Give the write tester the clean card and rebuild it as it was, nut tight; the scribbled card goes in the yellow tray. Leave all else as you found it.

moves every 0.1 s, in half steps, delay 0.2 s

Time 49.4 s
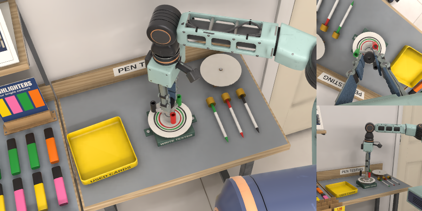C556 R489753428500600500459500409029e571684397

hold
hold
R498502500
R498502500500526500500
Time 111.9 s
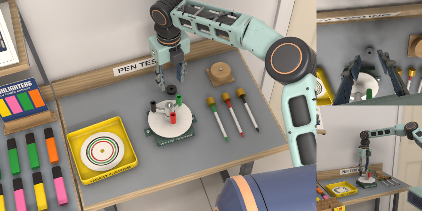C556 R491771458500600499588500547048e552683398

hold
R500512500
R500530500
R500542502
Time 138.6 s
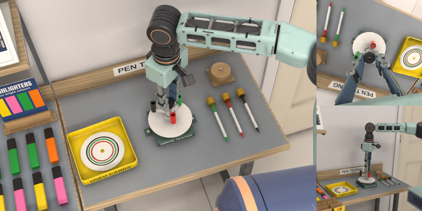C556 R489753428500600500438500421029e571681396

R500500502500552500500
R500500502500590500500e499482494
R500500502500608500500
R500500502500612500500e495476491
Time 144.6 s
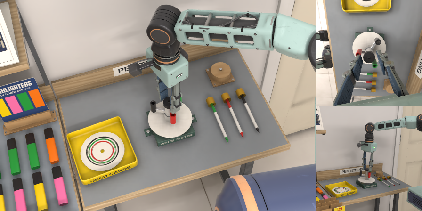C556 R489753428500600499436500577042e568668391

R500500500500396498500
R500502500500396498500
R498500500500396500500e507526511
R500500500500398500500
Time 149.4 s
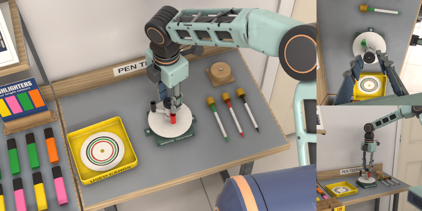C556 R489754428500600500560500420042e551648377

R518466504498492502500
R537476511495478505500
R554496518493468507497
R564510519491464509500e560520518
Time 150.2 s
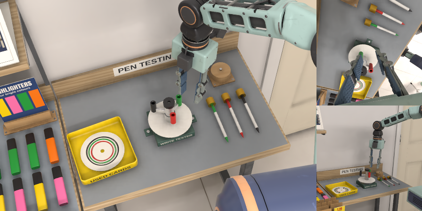C556 R507752433493599490584500446039e567652380

R556530518489462505500
R556530518489464505500
R556530518488464502496
R554528518488464500500
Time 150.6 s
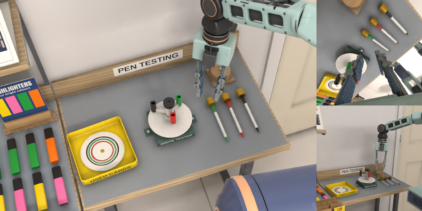C556 R519758437493598479596501472036e575661386

R554530518488464500500
R556530518488464500500
R554530516488464500497
R552530515490464499500e497546522
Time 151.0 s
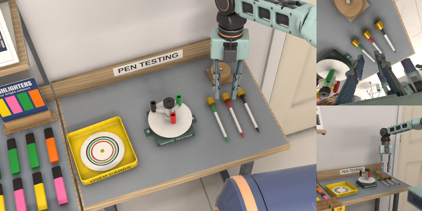C556 R532765441499595469600500499032e576672391

R550528515490464497500e493546519
R539522513492472497500
R527516510494480497500
R514508504
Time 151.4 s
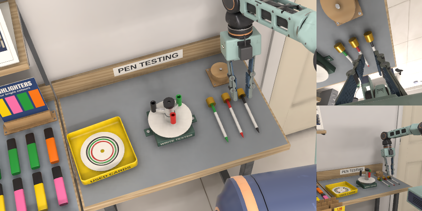C556 R542771444508592462597501523029e575681395

hold
hold
R500518500
R500538500
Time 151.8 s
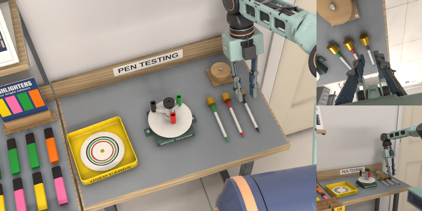C556 R544772445511592462596500528029e574682396

R500544500
R500534498
R500518500
hold
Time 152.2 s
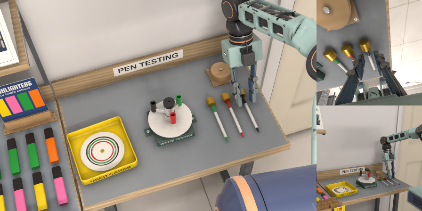C556 R544780445511592462596500527029e574686397

hold
R500500500500500500471
hold
hold
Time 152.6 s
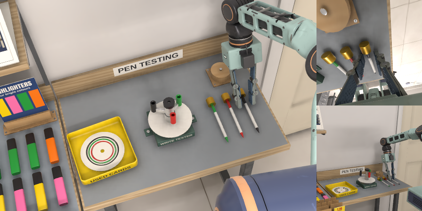C556 R544780445511592462596500527028e574686397

hold
hold
hold
hold
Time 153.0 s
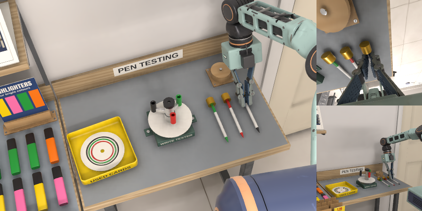C556 R544781445511592462596500527008e574686397

hold
R500474498504496501500
R498448498508492503500
R497430495515484506500e530434470
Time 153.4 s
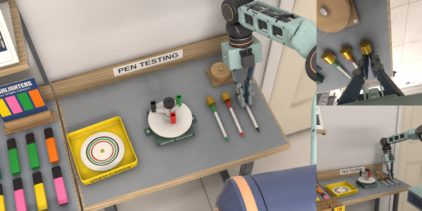C556 R544779444511592463596500529007e574685397

R493426493521478509500e538424461
R485432492523476509500e535424454
R477442489523474511500
R475452489522472513500
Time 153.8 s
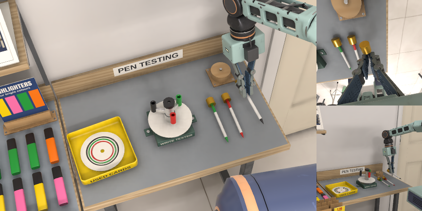C556 R542764443510597479591500542007e581669389

R473454488522474515500
R473456488520474515500
R473456490520472517500
R473458490518474519500e538474457
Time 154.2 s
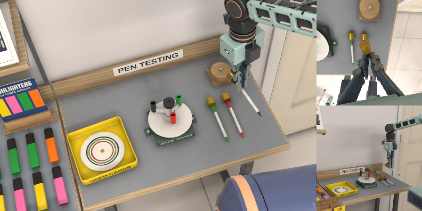C556 R536753441503600497580500560007e587656378

R473456490518474519500e542482459
R473458490518474519500
R473458490517472521500
R475458491515472522500
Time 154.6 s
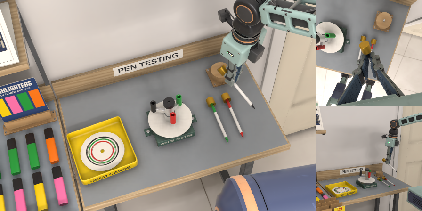C556 R530744438488599511566500575007e596651369

R475458492513474524500
R475460492513474524500
R475460492513472524500
R473462492511472524500
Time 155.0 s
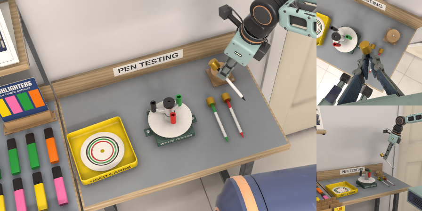C556 R524735437469593517549500587007e606653362

R467466493509472523500e545554508
R452474493507472525500
R442482494507472525500
R430490492505470523500
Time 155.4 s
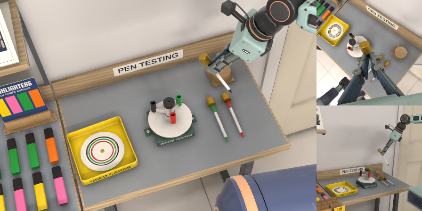C556 R517727435449585515529500596007e615663363

R422496491505470523500
R418500493503470523500
R420502491501472522500e478570556
R436502493500478518500e477562547
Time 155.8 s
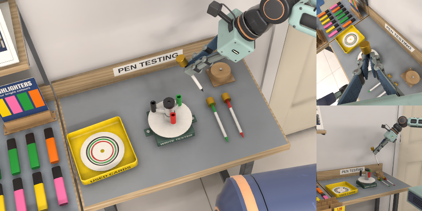C556 R500726433433574504506500600007e614676374

R456502496500486512500
R478500497501494506500
hold
hold
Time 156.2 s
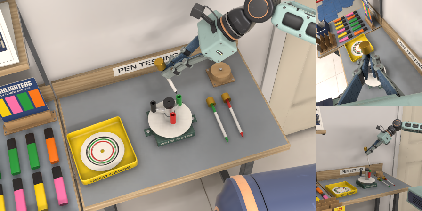C556 R490726432426568496494500600007e610685381

hold
R494500499499498508500
R484502498500494518500
R474502498498492528500
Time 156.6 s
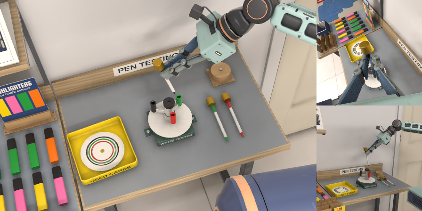C556 R489726432425566495494500600007e611687381

R470504498496492532500
R474512498496494528500
R480520497499496520500
R490528499499498510500
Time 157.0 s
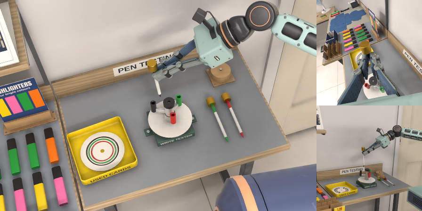C556 R483728432413549489488500599007e612703384

R498536500
R500538500500500500500
R500538500
R500546500e500534498
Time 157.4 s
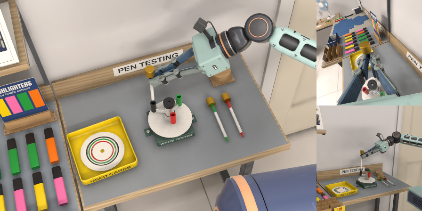C556 R482735431411545488487500599007e612711384

R500556500e500536498
R500554500e500528498
R502540500e500522498
R502520500
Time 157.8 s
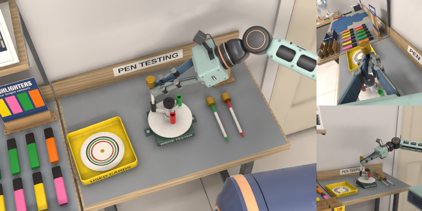C556 R482745431411545488487500599007e612716384

R500508500
hold
hold
R500500500500500500521
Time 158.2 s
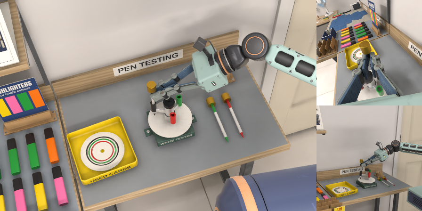C556 R482749431411545488487500599007e612719384

hold
hold
hold
hold
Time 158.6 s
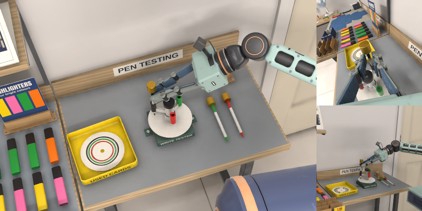C556 R482749431411545488487500599025e612719384

hold
R514498502
R538492505500502498500
R560488506501508490500
R570486506501516480500
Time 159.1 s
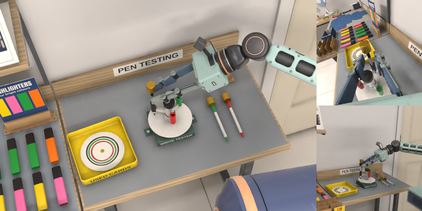C556 R484749432411545489487500599028e614719382

R572486504501522476500
R572486506500526474500e539410455
R572488506498526471500e526402455
R572488506498524471500e514400458
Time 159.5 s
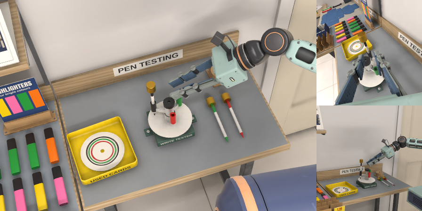C556 R499746433418557501501500600028e623701373

R564492507496524473500
R550498507495524475500
R536506505494526473500
R528510504492526473500
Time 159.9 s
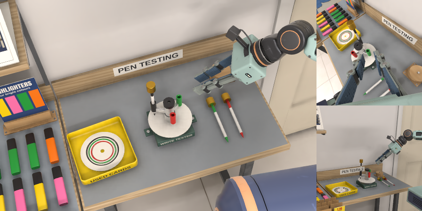C556 R514744434433573514520500598028e624680365

R520514503491524475500
R516516502489524474500
R514516504487524474500
R514518504487526474500
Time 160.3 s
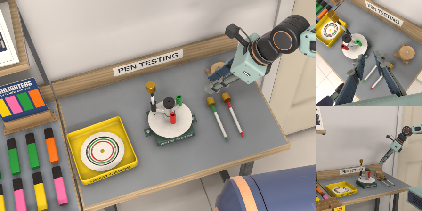C556 R520746435452585520539500592028e614662363

R513518506487526476500
R514518504487526478500e442474522
R513518506485524478500
R513520506483524477500
